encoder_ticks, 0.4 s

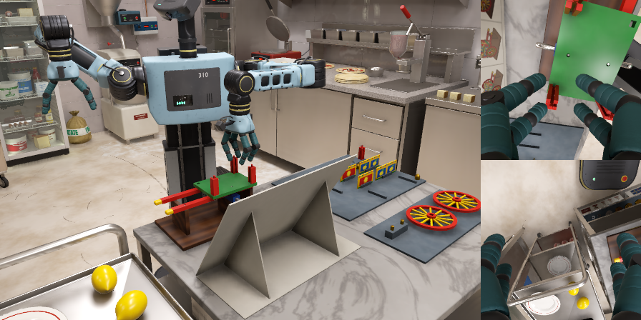R joints 45 132 -20 125 -48 97 104, 263 -395 364, 0 0 -100, 0 100 0, 112, tips 19 -66 131, 19 66 131, -19 66 131, -19 -66 131. L joints 97 32 -90 103 -84 91 -77, 446 72 211, 1 -2 -100, -85 -52 0, 30, tips 18 23 131, 19 -23 131, -19 -23 131, -19 23 131. Torso joints 718. Base. Camera 1523 -227 645, -90 25 -37, 28 96 -2
2557,3548,1821,3470,1504,3150,3231,112,19,-66,131,19,66,131,-19,66,131,-19,-66,131,3153,2407,1023,3216,1095,3083,1170,30,18,23,131,19,-23,131,-19,-23,131,-19,23,131,718,0,0,2048

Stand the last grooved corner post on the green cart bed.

2555,3548,1822,3470,1503,3151,3231,112,19,-66,131,19,66,131,-19,66,131,-19,-66,131,3203,2717,1055,3430,1170,3156,1258,30,18,23,131,19,-24,131,-19,-22,131,-19,22,131,718,0,0,2048
